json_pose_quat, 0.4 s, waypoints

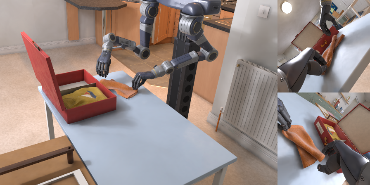R 460 -89 66, 8 12 -99, 66 73 14, 45, tips 15 17 125, 22 77 126, 4 77 126, -13 78 122, -28 79 109. L 340 83 24, 53 0 -85, -80 35 -49, 0, tips 14 -42 124, 18 -57 125, 4 -56 127, -13 -48 122, -27 -51 109. Base. Camera 1127 1302 776, -49 -73 -48, -85 53 6
{"right": {"position": [0.460, -0.089, 0.066], "rotation": [0.015, 0.358, 0.931, 0.071], "gripper": 0.045, "thumb": [0.015, 0.017, 0.125], "index": [0.022, 0.077, 0.126], "middle": [0.004, 0.077, 0.126], "ring": [-0.013, 0.078, 0.122], "little": [-0.028, 0.079, 0.109]}, "left": {"position": [0.340, 0.083, 0.024], "rotation": [0.226, -0.549, 0.790, -0.155], "gripper": 0.000, "thumb": [0.014, -0.042, 0.124], "index": [0.018, -0.057, 0.125], "middle": [0.004, -0.056, 0.127], "ring": [-0.013, -0.048, 0.122], "little": [-0.027, -0.051, 0.109]}, "base": [0.000, 0.000, 0.000]}

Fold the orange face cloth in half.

{"right": {"position": [0.458, -0.062, 0.061], "rotation": [0.005, 0.402, 0.916, 0.017], "gripper": 0.046, "index": [0.021, 0.077, 0.126], "middle": [0.003, 0.077, 0.126], "ring": [-0.013, 0.077, 0.122]}, "left": {"thumb": [0.020, -0.075, 0.105], "index": [0.020, -0.038, 0.117], "middle": [0.005, -0.042, 0.120]}, "base": [0.000, 0.001, 0.000]}
